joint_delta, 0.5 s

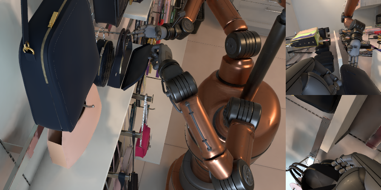R joints 61 63 89 144 -20 -41 41, 411 -4 1129, 11 91 41, 99 -12 1, 68, tips 13 -1 104, 18 80 105, 3 80 105, -10 80 102. L joints -97 -54 -46 113 -34 49 -64, 377 147 1191, 72 -35 -60, 17 92 -34, 0, tips 18 -37 68, 15 -38 104, 5 -37 62, -9 -34 55. Torso joints 519. Camera 301 874 2023, 7 -57 -82, -98 -17 3

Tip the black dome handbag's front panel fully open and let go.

R499499500501501499500501t500499500i500500500m500500500r500500500 L544497585478536564515500t500500500i500499500m500500501r500500500
